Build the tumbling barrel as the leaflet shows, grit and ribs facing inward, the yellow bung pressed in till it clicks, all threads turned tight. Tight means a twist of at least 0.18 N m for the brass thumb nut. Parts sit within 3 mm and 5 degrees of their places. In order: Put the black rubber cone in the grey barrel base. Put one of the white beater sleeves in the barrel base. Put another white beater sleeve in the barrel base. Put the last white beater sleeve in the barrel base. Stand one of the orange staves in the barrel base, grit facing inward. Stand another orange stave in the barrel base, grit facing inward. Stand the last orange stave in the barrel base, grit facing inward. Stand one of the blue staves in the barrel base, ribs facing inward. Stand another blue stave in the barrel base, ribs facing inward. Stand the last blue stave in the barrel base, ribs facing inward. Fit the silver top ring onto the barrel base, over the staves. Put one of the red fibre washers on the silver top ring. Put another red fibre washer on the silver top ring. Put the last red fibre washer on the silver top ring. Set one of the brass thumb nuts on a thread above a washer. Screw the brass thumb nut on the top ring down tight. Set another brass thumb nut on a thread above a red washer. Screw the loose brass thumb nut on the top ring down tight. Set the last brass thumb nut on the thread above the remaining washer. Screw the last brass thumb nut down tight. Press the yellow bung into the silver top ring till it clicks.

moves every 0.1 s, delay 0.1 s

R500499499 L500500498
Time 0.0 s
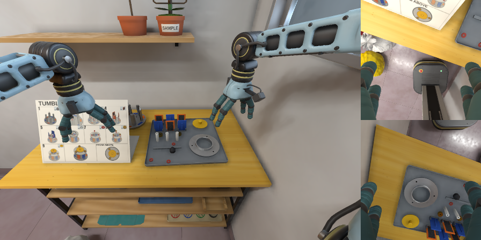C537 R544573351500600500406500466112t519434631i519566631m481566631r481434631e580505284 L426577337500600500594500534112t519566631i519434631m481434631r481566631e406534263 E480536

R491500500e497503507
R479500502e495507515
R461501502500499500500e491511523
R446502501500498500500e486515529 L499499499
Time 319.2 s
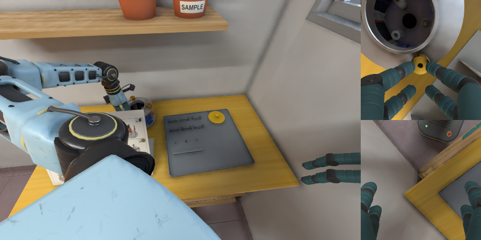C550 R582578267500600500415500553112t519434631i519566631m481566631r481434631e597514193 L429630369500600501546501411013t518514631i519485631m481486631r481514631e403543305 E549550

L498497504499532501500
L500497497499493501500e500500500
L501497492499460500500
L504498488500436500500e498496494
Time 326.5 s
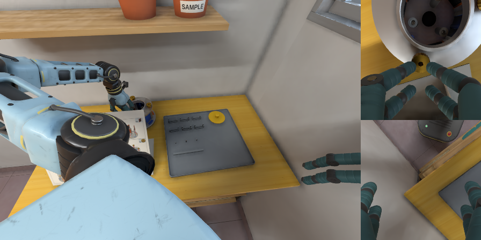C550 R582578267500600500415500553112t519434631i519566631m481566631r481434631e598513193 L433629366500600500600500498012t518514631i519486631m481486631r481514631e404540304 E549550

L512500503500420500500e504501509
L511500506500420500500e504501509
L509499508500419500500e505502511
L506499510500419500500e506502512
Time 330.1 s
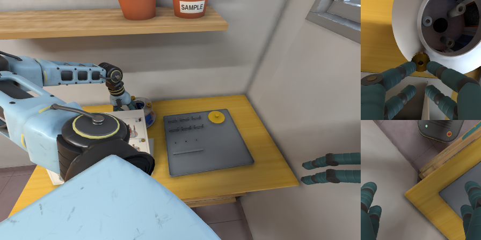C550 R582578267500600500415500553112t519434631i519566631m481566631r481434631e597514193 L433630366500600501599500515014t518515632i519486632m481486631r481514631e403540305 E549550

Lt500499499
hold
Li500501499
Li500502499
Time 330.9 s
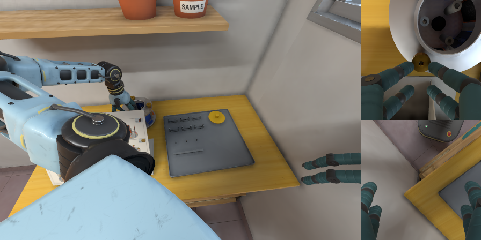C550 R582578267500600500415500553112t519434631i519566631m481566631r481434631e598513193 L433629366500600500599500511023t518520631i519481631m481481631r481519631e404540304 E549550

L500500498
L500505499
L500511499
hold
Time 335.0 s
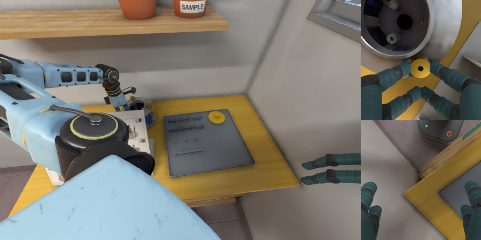C550 R582578267500600500415500553112t519434631i519566631m481566631r481434631e597513193 L429633368500600500555500416018t519517630i519482631m481495627r481505627e403542305 E549550

hold
hold
Lt500483493i501525488m500517490r500483490
Lt500497499i500505499m500503499r500497499
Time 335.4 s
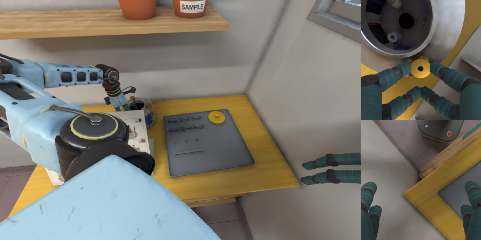C550 R582578267500600500415500553112t519434631i519566631m481566631r481434631e597513193 L429633368500600500558500418018t519517630i519482631m481495627r481505627e403542305 E549550

Lt500502500i500498500m500498500r500502500
Lt500503500i500497500m500497500r500503500
hold
hold
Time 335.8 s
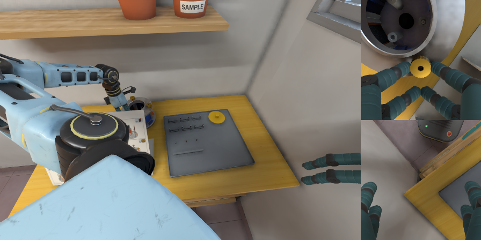C550 R582578267500600500415500553112t519434631i519566631m481566631r481434631e598513193 L429633368500600500557500418025t519520630i519479631m481492627r481508627e404542305 E549550

Li500501500
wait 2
L502487499500498500500t500501500m500499500r500501500
L506475500500493499500
L525471502501481498500t500499500
L546475505501469497500m500494501r500506501
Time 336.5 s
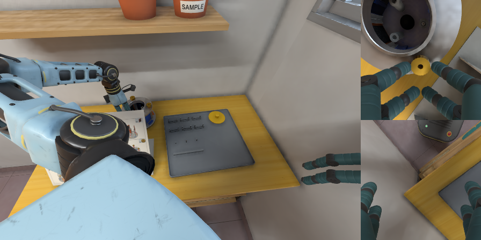C550 R582578267500600500415500553112t519434631i519566631m481566631r481434631e598514192 L431628368501600500563499422025t519521630i519480631m481491628r481509627e403541304 E549550

L565485508500459496500t499500500i500499500m500491502r500509502
L575494510499454495500m500490503r500509503
L579501511499451494500r500507502
L580506510498450494500t500501501m500495502r500505502
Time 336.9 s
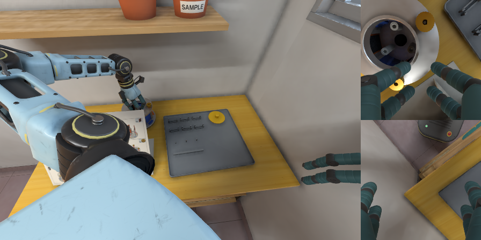C550 R582578267500600500415500553112t519434631i519566631m481566631r481434631e597513193 L452624372505600501590496457026t518521630i519479631m481482630r481518630e407543312 E549550

L581508510498449493500
L581510509497449493500
L581511509497449493500
L581512510496450493500m500499500r500501500
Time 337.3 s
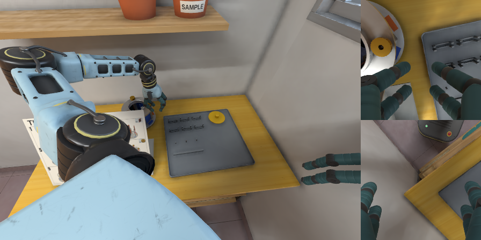C550 R582578267500600500415500553112t519434631i519566631m481566631r481434631e597513192 L476627375511599502599489508027t519521631i519479631m481479631r481521631e416549325 E549550

L581513510495450493500
L580514510495450493500
L580514510494450492500e552528530
L580514510494450492500e557526527
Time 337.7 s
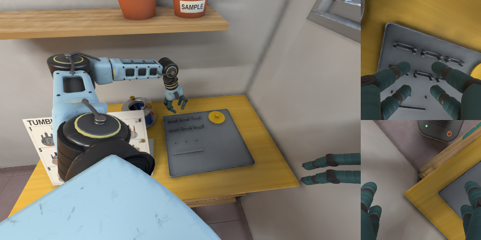C550 R582578267500600500415500553112t519434631i519566631m481566631r481434631e597513192 L500632379516599503581485557027t519521631i519479631m481479631r481521631e430559335 E549550

L580514511493450492500
L580515511493450492500
L580515511492450492500
L579516510491451492500
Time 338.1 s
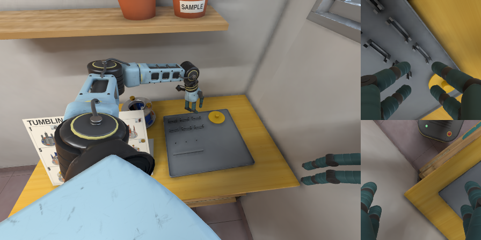C550 R582578267500600500415500553112t519434631i519566631m481566631r481434631e597513192 L525637383522598505540487591027t519521631i519479631m481479631r481521631e448566342 E549550

L578516510490452492500
L574515509490455492500
L562513508492461493500
L548510506494470495500
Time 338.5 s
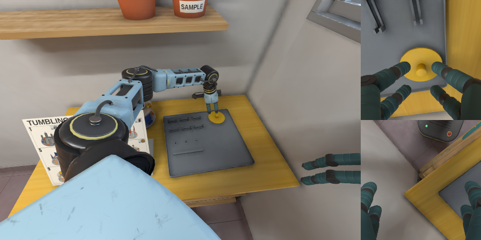C550 R582578267500600500415500553112t519434631i519566631m481566631r481434631e597513192 L548642386527596505493497600027t519521631i519479631m481479631r481521631e470572342 E549550

L530506503497480497500
hold
hold
hold
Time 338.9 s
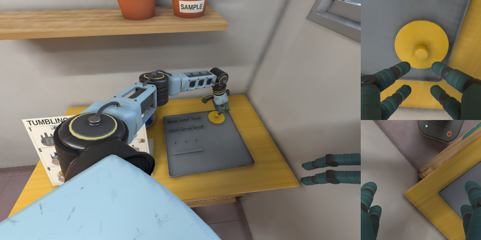C550 R582578267500600500415500553112t519434631i519566631m481566631r481434631e597513192 L555644387528596507476500597027t519521631i519479631m481479631r481521631e478574340 E549550

hold
hold
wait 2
L500507500500500499500
L500515500
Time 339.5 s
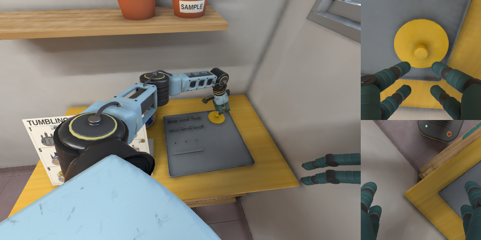C550 R582578267500600500415500553112t519434631i519566631m481566631r481434631e597513192 L555644387528596507476500597027t519521631i519479631m481479631r481521631e478574340 E549550

L500520500
L500521499
L500519498
L499516498
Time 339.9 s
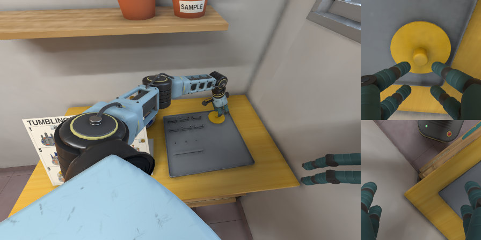C550 R582578267500600500415500553112t519434631i519566631m481566631r481434631e597513192 L556649388529595507476500597027t519521631i519479631m481479631r481521631e481577339 E549550

L499511498
hold
hold
hold
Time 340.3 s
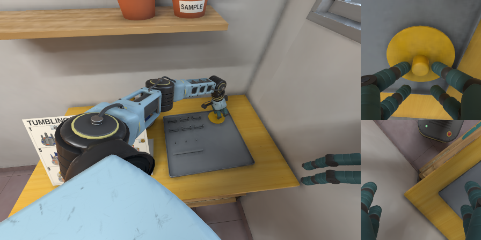C550 R582578267500600500415500553112t519434631i519566631m481566631r481434631e597513192 L556653387529595507475500597027t519521631i519479631m481479631r481521631e482578338 E549550

hold
Lt500494500i500505500m500505500r500495500
hold
Lt500494500m500505500
Lt500499499i500499500m500505500r500495500
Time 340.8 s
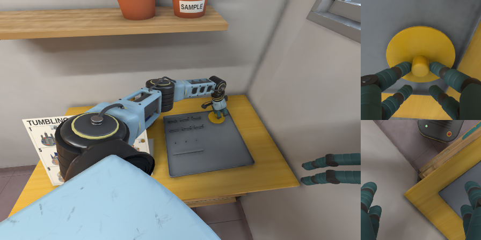C550 R582578267500600500415500553112t519434631i519566631m481566631r481434631e597513192 L556653387529595507475500597020t519518632i519481631m481482631r481518631e482578338 E549550

Lt500500499m500505500r500495500
Lt500497499i500503499m500501500r500499500
Lt500488497i500517495m500512495r500488495
Lt500480492i500529487m500524487r500477487
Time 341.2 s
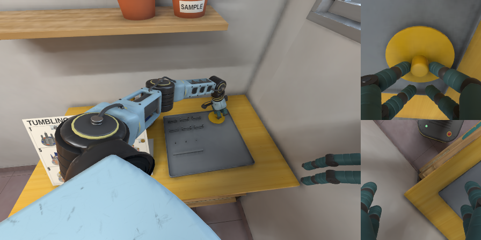C550 R582578267500600500415500553112t519434631i519566631m481566631r481434631e597513192 L556653387529595507475500597020t519517631i519480631m481486631r481514631e482578338 E549550

L499497498t500476488i500536480m500530481r500471482
L499488498t500478489i500535481m500521486r500479487
L496477499t500478489
L480470499
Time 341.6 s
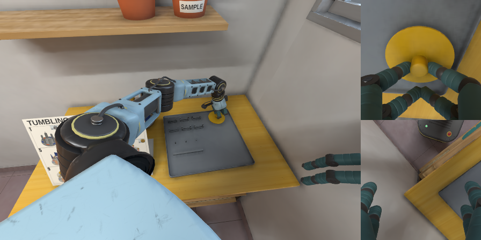C550 R582578267500600500415500553112t519434631i519566631m481566631r481434631e597513192 L556652387529595507476500597016t519514631i519482631m481495627r481505627e480577339 E549550

L461468498
L441469498500501500500
L428469498
L422470498
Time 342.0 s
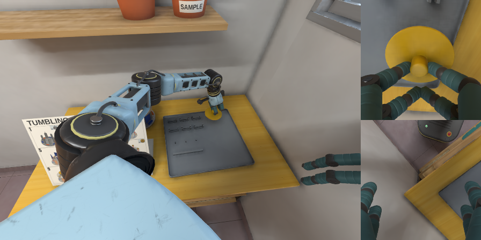C550 R582578267500600500415500553112t519434631i519566631m481566631r481434631e597513192 L544643387529595508476500597016t519514631i519482631m481495627r481505627e462572342 E549550

L419470497
L419471497499501500500
L419471497499502501500
L418471497
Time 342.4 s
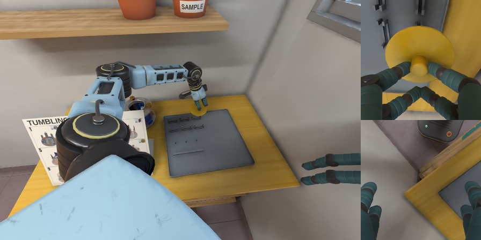C550 R582578267500600500415500553112t519434631i519566631m481566631r481434631e597513192 L521634387530595508476500597016t519514631i519482631m481495627r481505627e440564339 E549550

L418472497
L418473497
L417475497499501500500
L417476498500502500500
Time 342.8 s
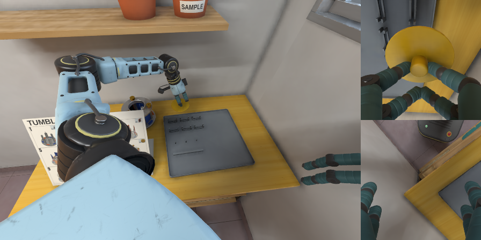C550 R582578267500600500415500553112t519434631i519566631m481566631r481434631e597513192 L496626387529595507478500597016t519514631i519482631m481495627r481505627e423554331 E549550

L416477498e463474466
L416480498
L416483498499501500500
L417490497499501500500
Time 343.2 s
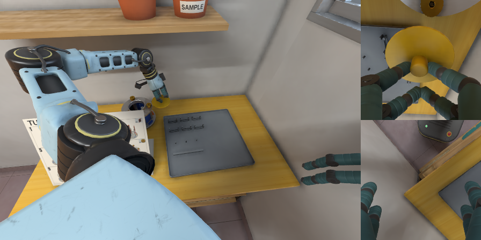C550 R582578267500600500415500553112t519434631i519566631m481566631r481434631e597514192 L471620386530595507479500598016t519514631i519482631m481495627r481505627e412546320 E549550

L422496497
L437506497
L456514498
L475514498
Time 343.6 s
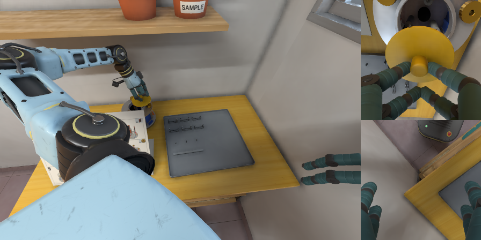C550 R582578267500600500415500553112t519434631i519566631m481566631r481434631e598514192 L449619386530595506480500598016t519514631i519482631m481495627r481505627e408543314 E549550

hold
L495503499
hold
hold
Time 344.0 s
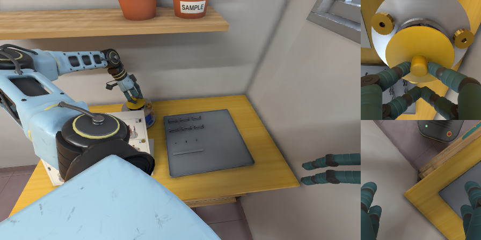C550 R582578267500600500415500553112t519434631i519566631m481566631r481434631e598514192 L445623386530595506480500598016t519514631i519482631m481495627r481505627e408544313 E549550

Lt500479490
hold
L500501499500501501500
L501504499
L501506499499501501500
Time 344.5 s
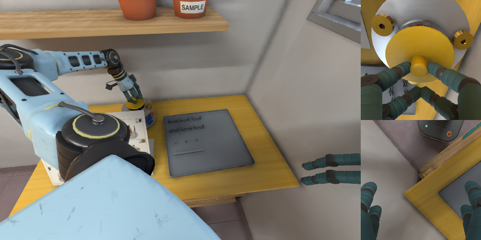C550 R582578267500600500415500553112t519434631i519566631m481566631r481434631e598514192 L444623386529595505480500598016t519514631i519482631m481495627r481505627e408544314 E549550

L500507499499500501500
L500507499498500501500
L499506499
L500505499
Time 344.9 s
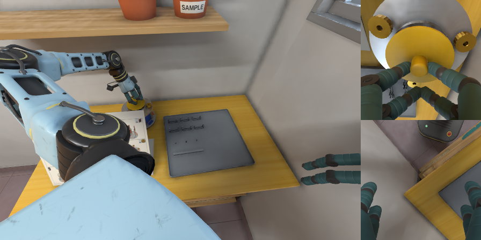C550 R582578267500600500415500553112t519434631i519566631m481566631r481434631e598514192 L444625386528596504481502598016t519514631i519482631m481495627r481505627e409545315 E549550

L500505499
L500504499
L500503499
hold
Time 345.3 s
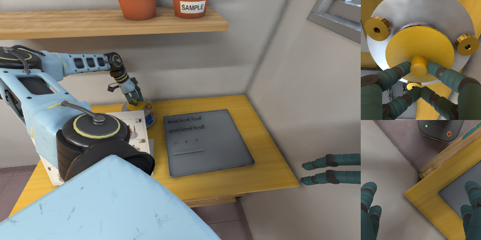C550 R582578267500600500415500553112t519434631i519566631m481566631r481434631e598514192 L445627386528596503481502598016t519514631i519482631m481495627r481505627e410545316 E549550

hold
hold
L500501498
L500502498
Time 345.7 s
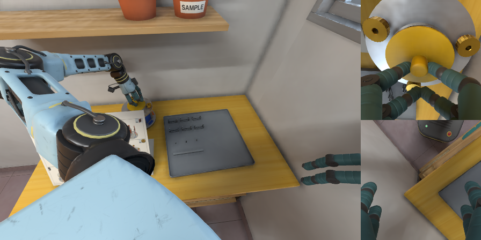C550 R582578267500600500415500553112t519434631i519566631m481566631r481434631e598514192 L445628386528596503481502598016t519514631i519482631m481495627r481505627e410545316 E549550

L500504498
L500505499t500480491i500535480
L500506499
L500508499
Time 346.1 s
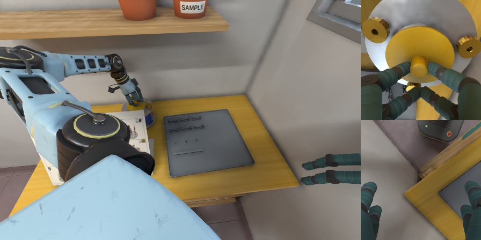C550 R582578267500600500415500553112t519434631i519566631m481566631r481434631e598514193 L444628387528596503481502598016t519514631i519482631m481495627r481505627e410545317 E549550

L500509499
L500511499t500479490i500535480m500521487r500479487
L500512499t500477488i500535481
L500514499
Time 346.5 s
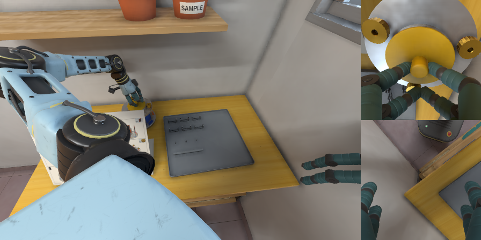C550 R582579268500600500415500553112t519434631i519566631m481566631r481434631e597514194 L444629387528596504480502598016t518514630i519482631m481495627r481505627e410546318 E549550

hold
Lm500522486r500478486
hold
hold
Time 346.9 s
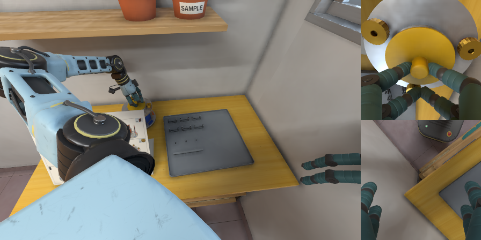C550 R582579268500600500415500553112t519434631i519566631m481566631r481434631e597514194 L444629388527596504480501598016t518514630i519483630m481495627r481505627e410546319 E549550

L500508499
L500503499
L500499499
L500496499
L500495499
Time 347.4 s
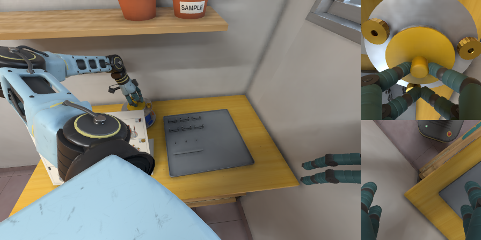C550 R582578267500600500415500553112t519434631i519566631m481566631r481434631e597514193 L444629386527596503481502598016t518514630i519482631m481495627r481505627e410545317 E549550

hold
hold
hold
L500498498
hold
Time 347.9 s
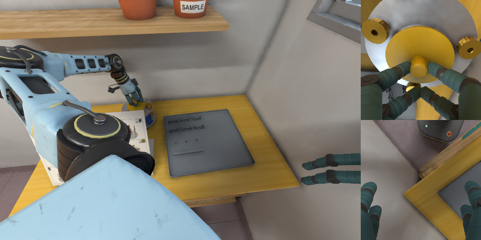C550 R582578267500600500415500553112t519434631i519566631m481566631r481434631e598514192 L445628386528596503481502598016t518514630i519482631m481495627r481505627e410545316 E549550

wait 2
Lt500480491i500531484m500519488r500481489
Lt500491497i500514495m500508496r500492496
Lt500501500i500499500m500499500r500501500
Lt500503500i500497500m500496500r500504500
Lt500504500i500496500m500494500r500506500
Lt500503500i500496500
Li500498500m500497500r500503500
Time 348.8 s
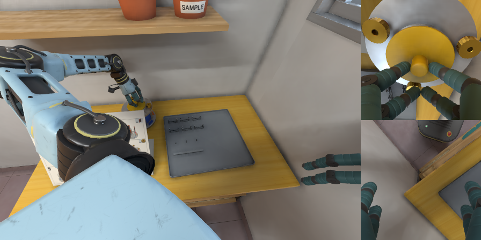C550 R582578267500600500415500553112t519434631i519566631m481566631r481434631e598514192 L445628386528596503481502598024t518518630i519478631m481490627r481510627e410545316 E549550

Lt500502500i500501500m500492502r500507502
Li500501500m500491503r500508503
L500490499m500492503r500508503
L501479498t500501501m500495502r500506502
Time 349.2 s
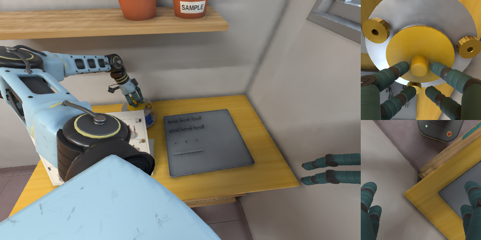C550 R582578267500600500415500553112t519434631i519566631m481566631r481434631e598514192 L444628386528596503481502598027t518521630i519478631m481483629r481517629e410545316 E549550

L512473489m500497501
L526474477
L541480465
L549486457e493489485
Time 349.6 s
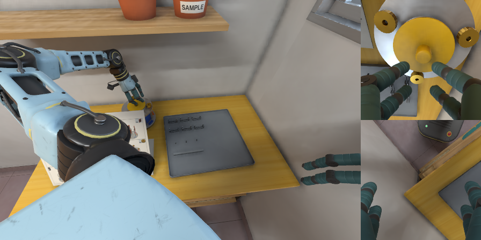C550 R582578267500600500415500553112t519434631i519566631m481566631r481434631e598514192 L449621383528596504481502598028t518522631i519478631m481479631r481521631e408541312 E549550

L552491454m500499500
L551493455
L544495461
L535497469
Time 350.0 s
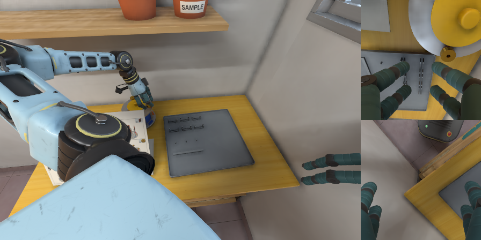C550 R582578267500600500415500553112t519434631i519566631m481566631r481434631e597514193 L464618370527596504481501598028t518522631i519478631m481478631r481521631e407538310 E549550

L523498479
L513499488
hold
hold
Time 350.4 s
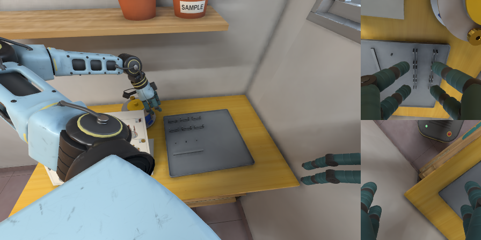C550 R582578267500600500415500553112t519434631i519566631m481566631r481434631e597514193 L471618364528596504481502598028t518522631i519478631m481478631r481521631e407537310 E549550

hold
hold
hold
hold
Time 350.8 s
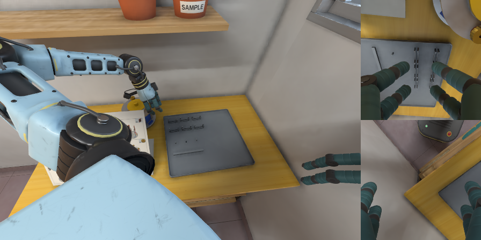C550 R582578267500600500415500553112t519434631i519566631m481566631r481434631e597514193 L471618364528596503481502598028t518522631i519478631m481478631r481521631e407537310 E549550

hold
hold
hold
hold
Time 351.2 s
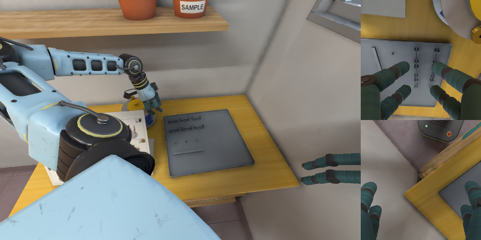C550 R582578267500600500415500553112t519434631i519566631m481566631r481434631e597514193 L471618364528596503481502598028t518522631i519478631m481478631r481521631e407537310 E549550

done
